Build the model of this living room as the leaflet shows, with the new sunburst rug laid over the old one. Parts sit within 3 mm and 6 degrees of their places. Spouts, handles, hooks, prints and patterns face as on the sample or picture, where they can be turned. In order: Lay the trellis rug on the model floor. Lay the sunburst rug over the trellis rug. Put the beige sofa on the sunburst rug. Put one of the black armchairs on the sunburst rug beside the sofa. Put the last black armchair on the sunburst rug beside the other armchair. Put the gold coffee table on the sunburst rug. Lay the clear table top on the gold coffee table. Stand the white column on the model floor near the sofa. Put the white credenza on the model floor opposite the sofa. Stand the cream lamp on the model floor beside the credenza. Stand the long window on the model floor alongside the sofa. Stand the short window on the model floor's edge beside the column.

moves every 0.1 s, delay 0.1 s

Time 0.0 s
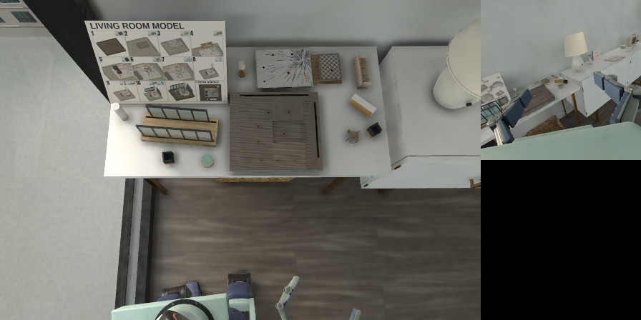C575 R550717226548507588588497452138e524624166

hold
B503498500
B509492500
B517484500
B525477500
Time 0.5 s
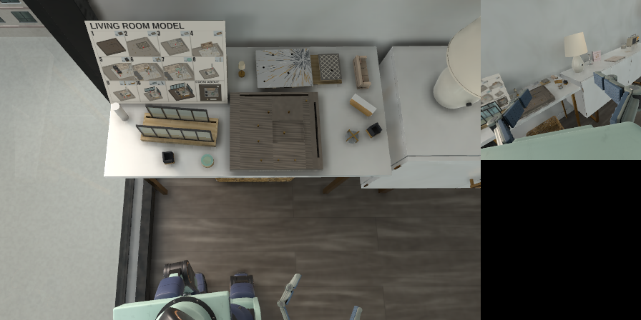C575 R553717230548507588588497452138e527624170

B531472500
B535469500
B535468500
B532470500
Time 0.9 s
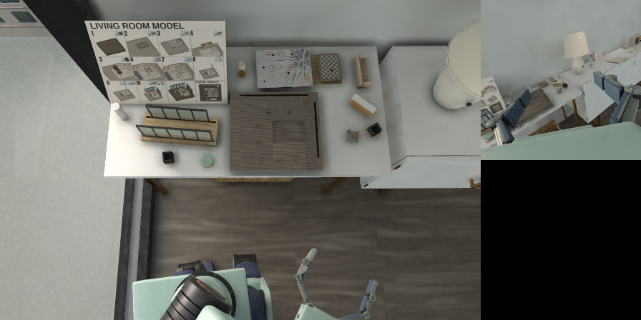C575 R565717246548508588588497452138e538624186

B528474500
B522481499
B514488499
hold
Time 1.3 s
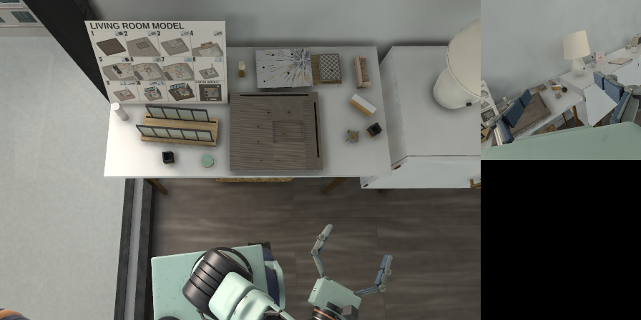C575 R572717256548508587588497452138e545624195

hold
hold
hold
hold
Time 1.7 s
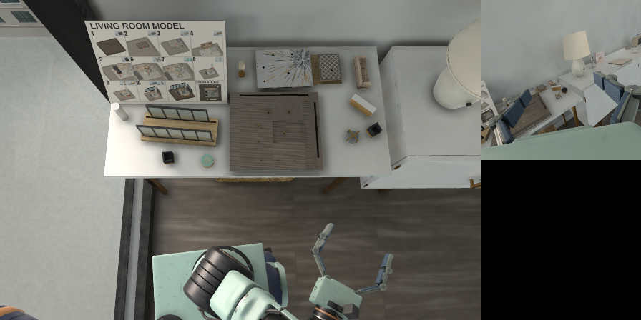C575 R572717256548507587588497452138e545624196

hold
R501499501
R510497505
R519495511498499501496
R524499526496497502500
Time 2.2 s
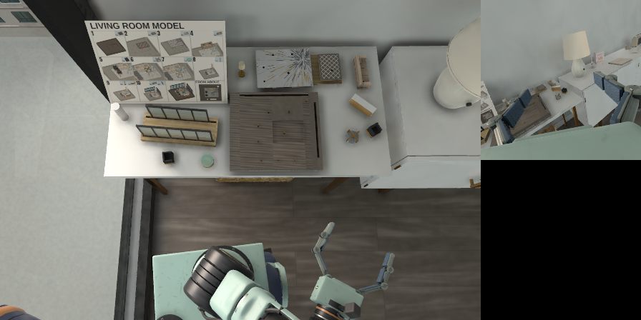C575 R575716258548508587588497452138e545622200

R525505542494495503488
R522511552493495504500
R518514555492495504489
R513516556492495504500e508498533
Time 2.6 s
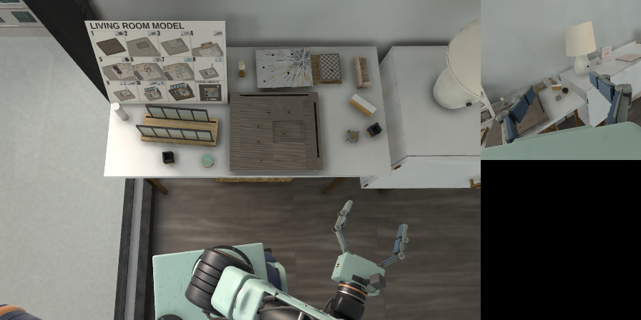C575 R586719277540517590591497459123e549619215

R511518557492495504493
R509520557492495503500
R507521557491495503494
R505522557491495503500
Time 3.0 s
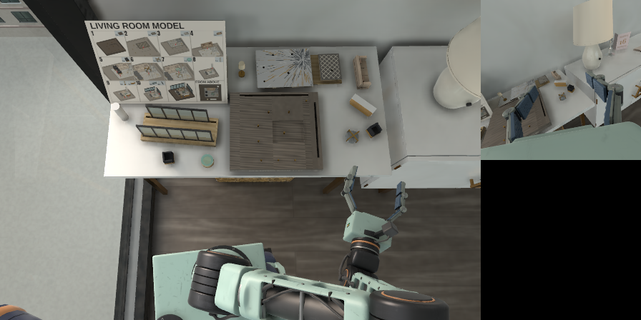C575 R590725298533528590594498466113e553620226

R504522557491495503493e508508532
R504522556492495503500
R503522556492495502493
R502523557491495502500
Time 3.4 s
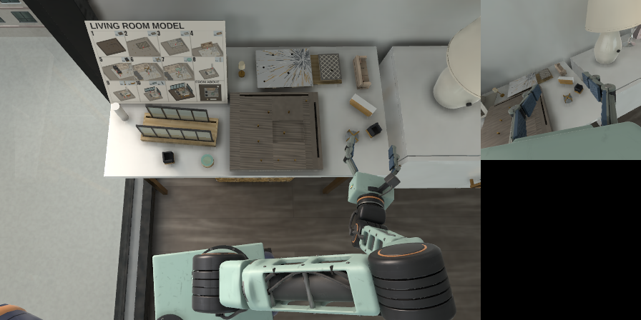C575 R593734323524539589597498474100e557623240

R501524557491495502497
R500524556491495502500
R499525555491495502500e506521533
R497525556492495501500e506525532
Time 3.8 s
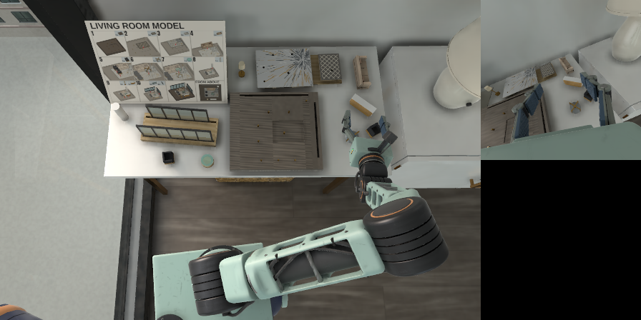C575 R594744348516551585598499482092e559630256

R496525555492495501500
R495526555492495501500
R494526554492495501500
R491527554492495500500
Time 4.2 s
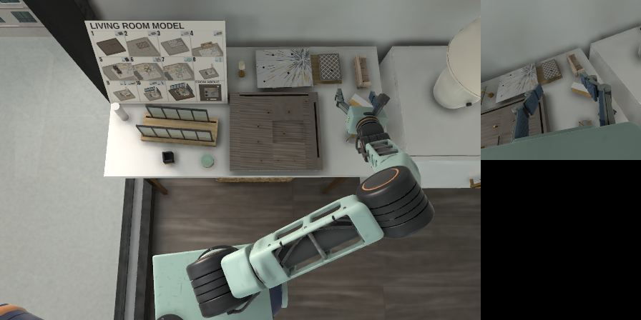C575 R592755372508561579600500491092e562642270

R490528553492496500500
R486529550493496500500
R482528544494497500500
R481523532496498499500
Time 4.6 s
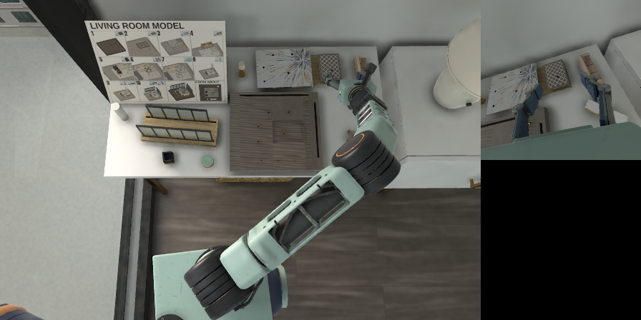C575 R587766395501569572600501498092e555655291

R482517519498499499500
R490510507
hold
hold
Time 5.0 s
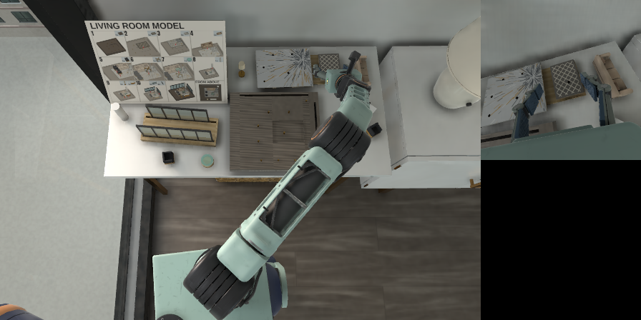C575 R580774405500572569600500500092e548663301

hold
hold
hold
R506509498500498500500
R511517496500497500500
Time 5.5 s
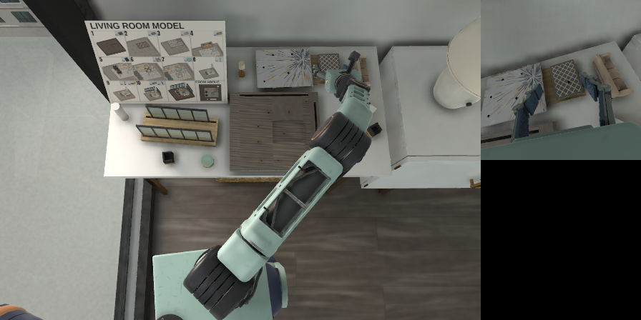C575 R580774405500572570600500500092e548663301

R509520499
R503516504500500500488
R500509504
R500503501
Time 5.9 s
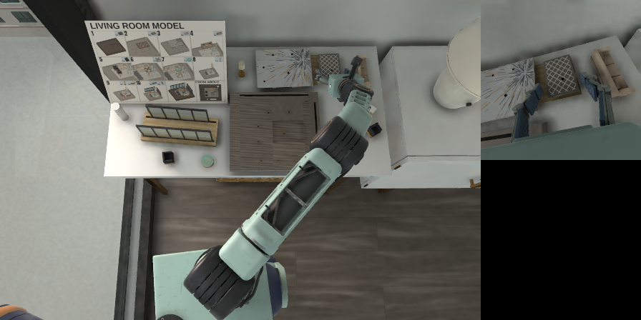C575 R583781405498572569600500503089e549671302

hold
R500500500500500500485
hold
hold
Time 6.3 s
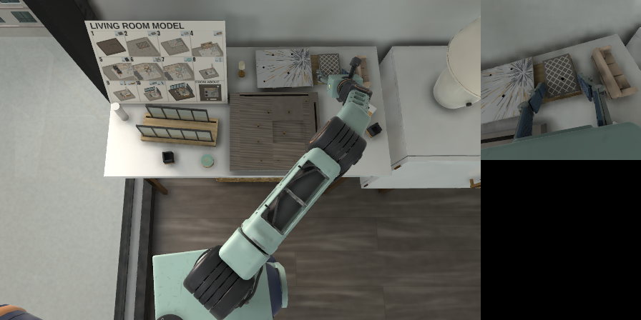C575 R583782405498572569600500503076e549672302

hold
R500498500
R499490501
R496482502
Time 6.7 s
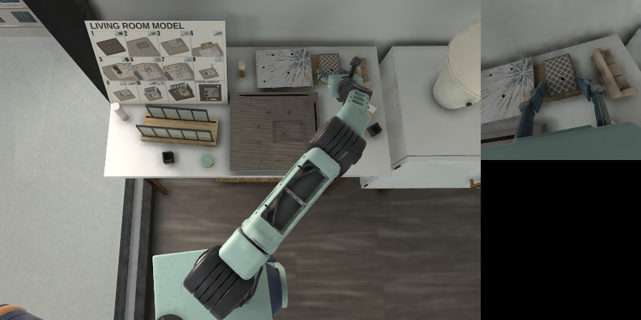C575 R583782405498572569600500503075e549672302

R483479506500504500500
R472480510500509500500
R473485507499509500500e496478497
R481494499498507501500e496485498
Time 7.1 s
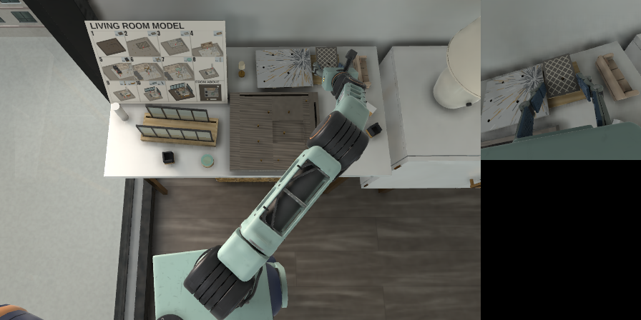C575 R575772408504572569600500494075e547660301

R485499495499506501500e480484510
R487498495500506500500e464481520
R489493498500507499500
R490494497499508500500
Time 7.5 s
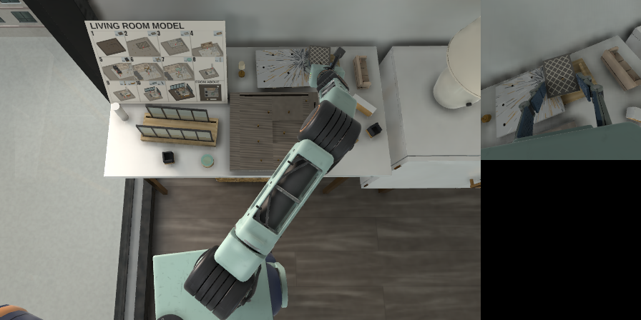C575 R569771407510572568599500485075e535653307

R489497495499509500500
R482496491499513500500
R474493486499519500500
R470492480498523499500
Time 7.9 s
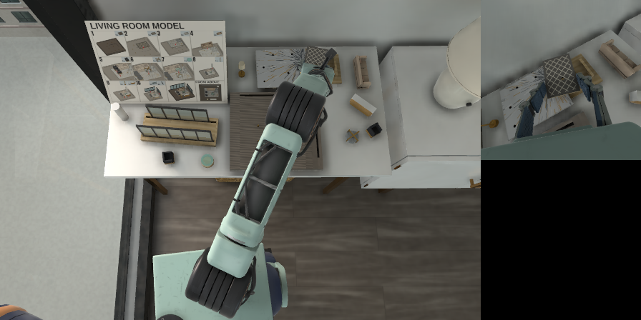C575 R562769404520573565595501469075e513647314

R470493477498525499500e401497512
R471495474498526500500e402507505
R472495473499527500500e411512497
R473496472499526499500
